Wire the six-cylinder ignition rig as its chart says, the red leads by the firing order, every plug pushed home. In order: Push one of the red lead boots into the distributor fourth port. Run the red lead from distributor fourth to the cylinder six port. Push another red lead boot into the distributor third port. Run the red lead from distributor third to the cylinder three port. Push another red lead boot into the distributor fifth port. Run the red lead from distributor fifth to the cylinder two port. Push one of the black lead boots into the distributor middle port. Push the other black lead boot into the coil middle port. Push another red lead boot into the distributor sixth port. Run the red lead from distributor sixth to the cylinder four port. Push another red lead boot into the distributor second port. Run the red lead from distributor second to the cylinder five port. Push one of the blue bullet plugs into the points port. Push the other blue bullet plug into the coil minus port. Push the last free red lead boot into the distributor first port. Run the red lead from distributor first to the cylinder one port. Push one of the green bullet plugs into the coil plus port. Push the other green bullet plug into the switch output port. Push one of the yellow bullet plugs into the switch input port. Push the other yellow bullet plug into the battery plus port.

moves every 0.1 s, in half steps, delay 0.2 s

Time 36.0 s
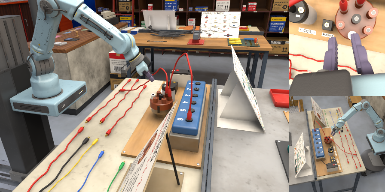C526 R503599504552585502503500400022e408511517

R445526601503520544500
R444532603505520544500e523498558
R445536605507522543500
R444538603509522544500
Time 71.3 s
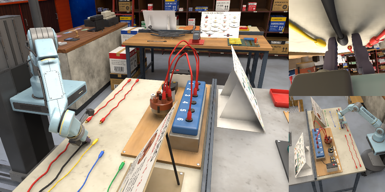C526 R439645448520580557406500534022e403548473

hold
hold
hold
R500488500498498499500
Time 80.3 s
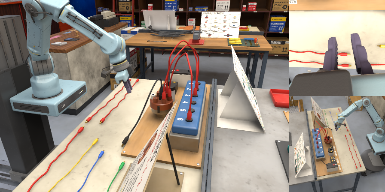C526 R481607478522598499497499400022e400521494

R485536420493462540500
R487542422491462540505
R486548429488464536500
R488554436484464537500
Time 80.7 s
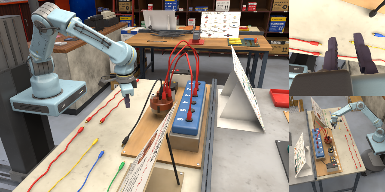C526 R478615460493600499526500403028e412535488

R491558450481464533500
R494562466482466530500
R496558482485474522500
R500548494489484513500
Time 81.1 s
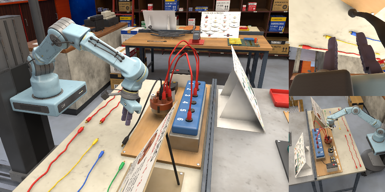C526 R476627447470594483550500414029e424548488

R501534498493492506500
R500520500
hold
hold
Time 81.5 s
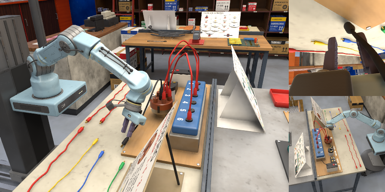C526 R475637446464590474559500419029e428552489

R500500500
hold
R498500499501500498500
R497498497504504495500e485498488
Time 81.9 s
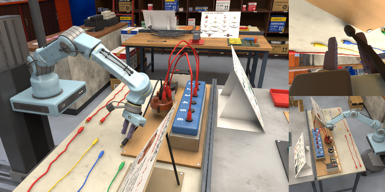C526 R475637446464590474559500419029e428552489

R494496493509508488500
R489496489515514478500
R485496488517518472500
R484502485518518470500
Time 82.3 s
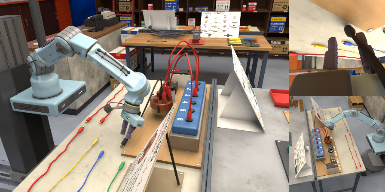C526 R474637445470593480555500417029e425552487

R488508487517516472500
R489506489512514479500
R495504496507508488500
R498502499503504493500
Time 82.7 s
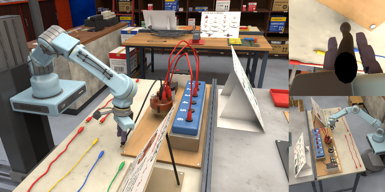C526 R471638442489599495543500410029e411549477

hold
hold
hold
hold
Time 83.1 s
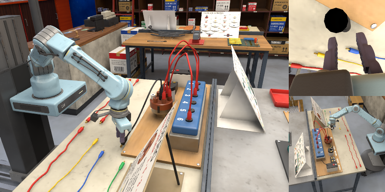C526 R471638442493600497541500409029e409549476

R500502496503498493496
R501504492506498485493
R504506491509500482500
R508508495509500482500
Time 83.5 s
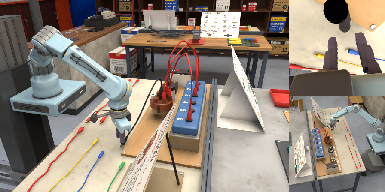C526 R471638441498600499542500409022e407550474

R513514500504498489500
R515516506
R516512508501500498500
R507506503
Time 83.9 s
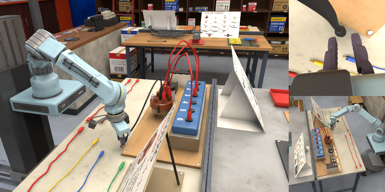C526 R474641441507600503543500410022e405552472

hold
hold
R500500500500500500478
hold
hold
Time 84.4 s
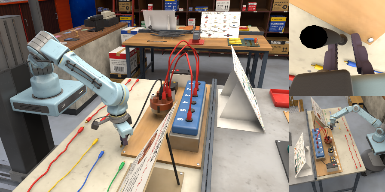C526 R475642441507600503542500409022e405553471

hold
hold
hold
hold
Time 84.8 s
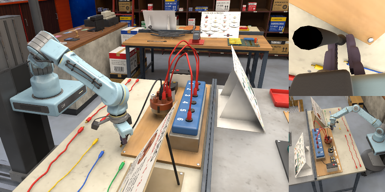C526 R475642441507600503542500409014e405553471

hold
R500490500
R501476503501502498500e491488501
R503454514502506494500e483474504
R507440528505510493500e478458513
R513434556506514489500e477444521
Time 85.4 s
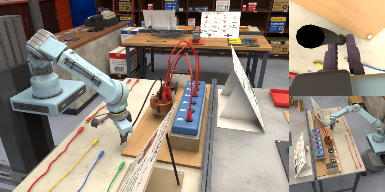C526 R475636443509600504540500409014e403550472

R518442582506516485500e477438528
R522446600506518485500e478436535
R524452607506518485500
R524456607504516484500
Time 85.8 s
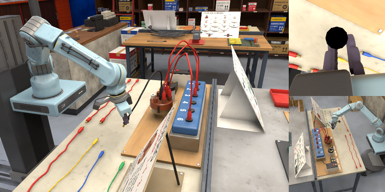C526 R479623459519598506529500404014e398537478

R524454607504516482500
R525452610504518482500
R525454610504518484500
R526456608502516484500
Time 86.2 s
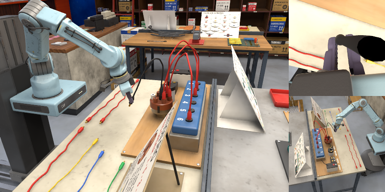C526 R484613483532595505515500401014e397523490

R528456607502518484500
R538458602502518484500
R552464594502516484500
R561470587499516485500e539482572
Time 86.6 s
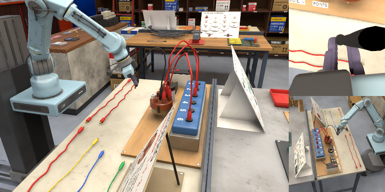C526 R491603506544590501502500400014e400512508

R566476580499516485500
R567480572499516485500
R568480570499516487500
R566486563497516486500
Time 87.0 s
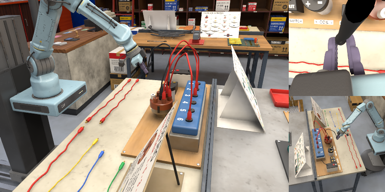C526 R505598524554584495490500401014e409509524

R568498547497516484500
R567512527497516484500
R559528503497516486500
R548538490496514488500
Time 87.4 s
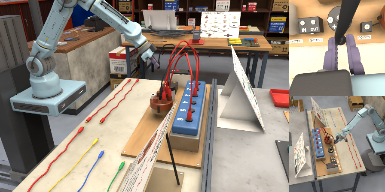C526 R519597535561578486478500403014e420512541

R535538487497508490500
R522534491498504495500
R511526493
R506516496
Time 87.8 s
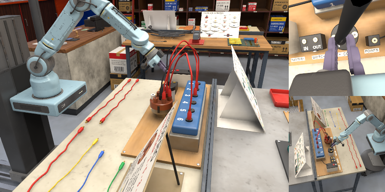C526 R528605533565573480471500404014e430518552

hold
hold
hold
hold
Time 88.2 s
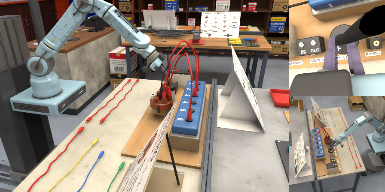C526 R528607533565573480471500404014e431520553

hold
R501506498
R501510498
R501512498
R500510500
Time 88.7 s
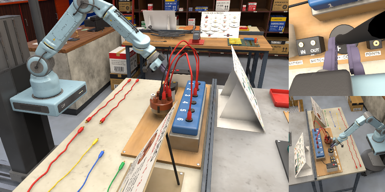C526 R529608533565573480471500404014e432520554

R500516500
R500520500
R500526500
R500528500
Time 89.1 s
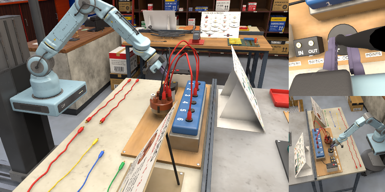C526 R529611533565573480471500404014e433522556

R500532500
R500536500
hold
R499520502
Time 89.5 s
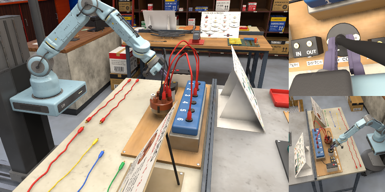C526 R529613532567572479471500404014e435524561

R497508501
R498496499
R497492501
hold
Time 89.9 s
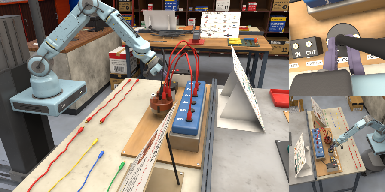C526 R529613532566572479471499404014e434523559

hold
R497492501500500500510
R497492501500500500508
hold
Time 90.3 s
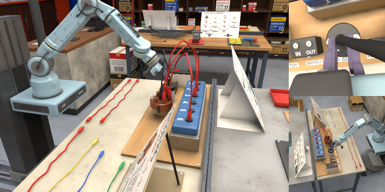C526 R529613532565573480471500404014e434523557

hold
hold
hold
R499500502
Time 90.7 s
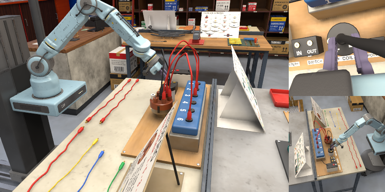C526 R529612533565573480471500404022e434522557

R494496504
R484484509
R472470513502502501500
R456454515502508505500e451456477
R440446512504514512500e438448455
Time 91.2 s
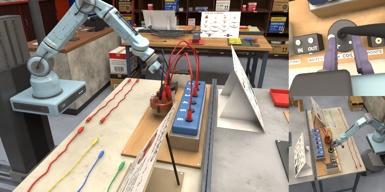C526 R525609534565573480470500405022e430519558

R426450491507522520500
R416466473513530528500
R410492451518534532500
R407510435520538533500
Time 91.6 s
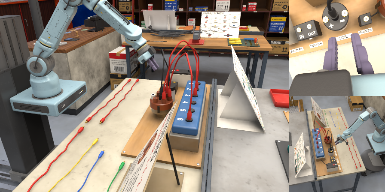C526 R510599533550583475455500411022e417509547

R407518424522538532500
R406520422525538531500
R407522422528538528500
R409526425529538526500
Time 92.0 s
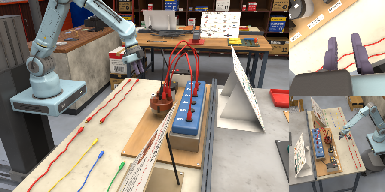C526 R489601517522595479432500427022e410506536

R407528424531538525500
R410530427532538523500
R410532426533540519500e479516426
R412530428534538517500
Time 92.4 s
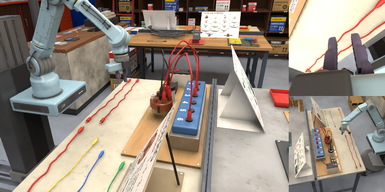C526 R469607502501600498413500450022e406507524

R414530429535536515500
R415530430536538512504
R415534430538538508500
R419538431538538506506
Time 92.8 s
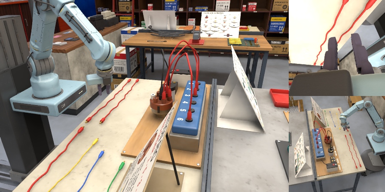C526 R450614486494597525403500477023e400512508

R426546436537538503500
R431554440538538501500
R449560455537536497500
R465564468534534496500
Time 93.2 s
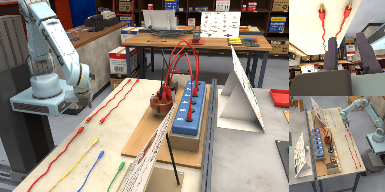C526 R434623472503585553400500506029e393522488

R482560485526526495500e472560438
R495552496517518496500e481550454
R500538500510510497500
R500524500
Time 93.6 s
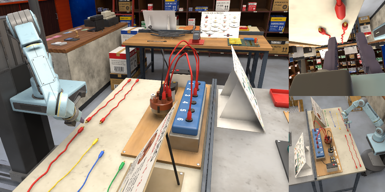C526 R429636468518572567404500526029e387536474

hold
R500502500
hold
hold
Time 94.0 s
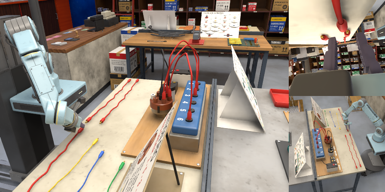C526 R429639468520571567404500528029e387538472

R499510502502502501493
R497518503504502500500
R497522503
R497522501503500499500
R499516502
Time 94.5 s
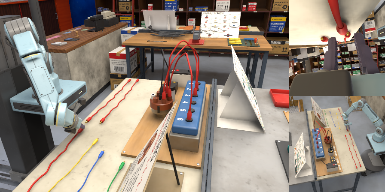C526 R429642468520570569404500529022e387541471

R500508500
hold
hold
R500500500500500500478
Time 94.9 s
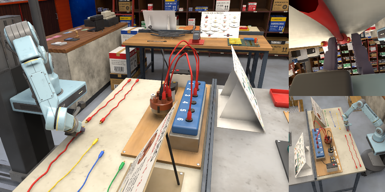C526 R429645468521569569404500529022e387543470

hold
hold
hold
hold
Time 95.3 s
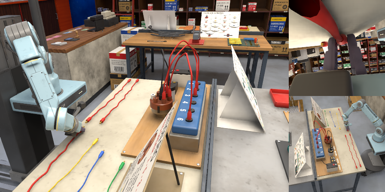C526 R429645468521569569404500529014e387543470

hold
R498490499497498501500
R500476500493496502500
R509454504484490503500
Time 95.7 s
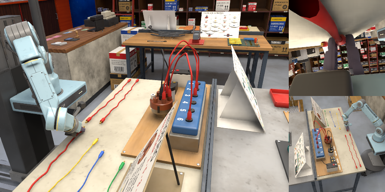C526 R429645468520569569404500528014e387542470

R521438508474482505500
R542432518465474508500
R564432524457468507500
R580434530454466504500
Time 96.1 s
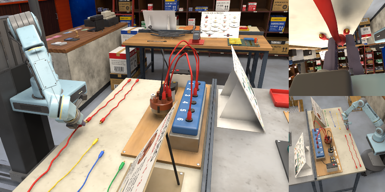C526 R432634469512580559402501519014e393529482

R586438532452468501500
R590438534451468499500
R591438532453466495500
R591438532454466491500
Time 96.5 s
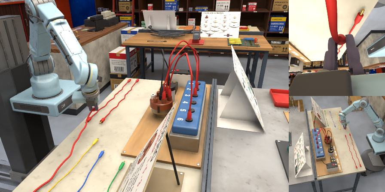C526 R447622475499594534400500496014e401519498

R594440533455468489500
R596444534456468486500
R600450536456468481500
R603458539456468479500
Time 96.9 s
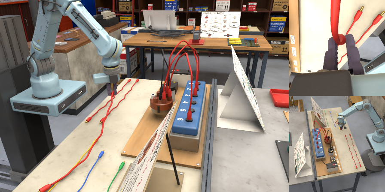C526 R469607483502600495405500468014e409510521

R606466538457468477500e527500553
R599480522459468474500e531506544
R586496505463468473500
R571516488467470475500
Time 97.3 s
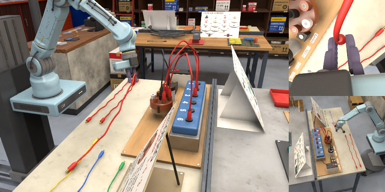C526 R492598491522591466416500445014e415510533

R553532473471474474500
R536540473480480480500
R525542479488488487500
R515532484494494493500
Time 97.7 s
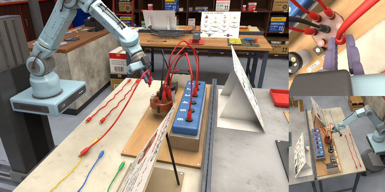C526 R506602488547575454430500429014e425515542

R506522489
R500510494
R499506497
hold
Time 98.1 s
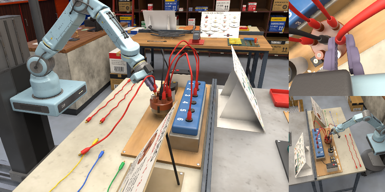C526 R510608486552571453433501426014e431520547

hold
hold
hold
R501506498
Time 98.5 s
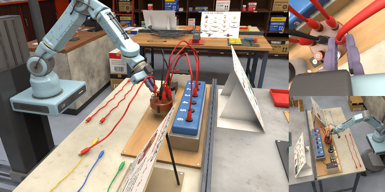C526 R509608486552571453433500426014e431520547

R501510496
R503510497
R503510499
R500516500
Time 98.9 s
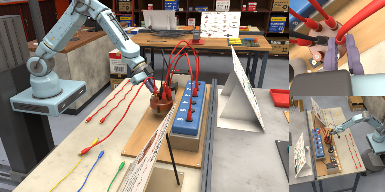C526 R510610485552571453433500426014e432521547

R500522500
R500524500
R500528500
R500532500
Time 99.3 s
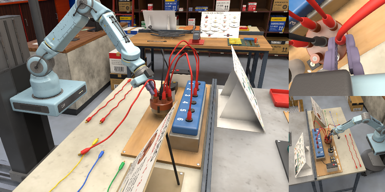C526 R510613485552571453433500426014e436524550

R500536500
R500528500
R500522500
R500508500
